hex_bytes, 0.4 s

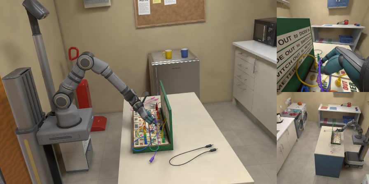R 32 641 1132, 70 71 -9, -12 0 -99, 3, tips 12 27 105, 14 47 106, 5 37 53. Base. Camera 756, -3 37 93, 100 9 0

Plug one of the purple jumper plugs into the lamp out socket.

8248038F17D37EE7FCFFF800800800800800800800800800800800800
